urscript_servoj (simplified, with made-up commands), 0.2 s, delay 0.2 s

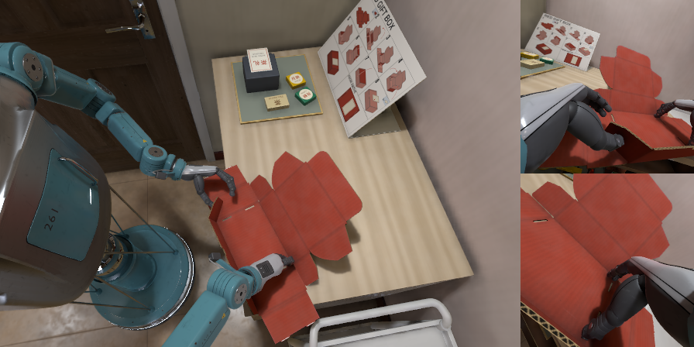R joints 67 33 -89 83 41 -41 44, 562 -126 835, 3 1 -100, 91 42 3, 96, tips 15 -12 122, 21 104 125, 4 107 125. L joints 6 33 -46 113 -35 -37 133, 443 82 874, 48 -74 -48, -86 -51 -6, 49, tips 14 -14 124, 21 -78 125, 4 -78 125. Torso joints 346. Base. Camera 527 -261 1704, 4 45 -89, 100 -7 1
right: servoj([1.1730, 0.5712, -1.5561, 1.4420, 0.7102, -0.7209, 0.7599])
right: rq_move(0)
right: set_thumb([0.015, -0.012, 0.122])
right: set_index([0.021, 0.104, 0.125])
right: set_middle([0.004, 0.107, 0.125])
left: servoj([0.1013, 0.5734, -0.8080, 1.9764, -0.6162, -0.6525, 2.3216])
left: rq_move(125)
left: set_thumb([0.014, -0.014, 0.124])
left: set_index([0.021, -0.078, 0.125])
left: set_middle([0.004, -0.078, 0.125])
set_torso([0.346])
set_base([0.000, 0.000, 0.0000])

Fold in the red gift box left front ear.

right: servoj([1.1668, 0.5483, -1.5742, 1.3916, 0.7509, -0.7052, 0.7251])
right: set_thumb([0.016, -0.008, 0.123])
right: set_index([0.021, 0.106, 0.124])
right: set_middle([0.005, 0.110, 0.126])
left: servoj([0.2601, 0.5180, -0.8746, 1.8240, -0.5246, -0.5093, 2.2990])
left: rq_move(129)
left: set_thumb([0.015, -0.016, 0.124])
left: set_index([0.021, -0.078, 0.126])
set_torso([0.345])
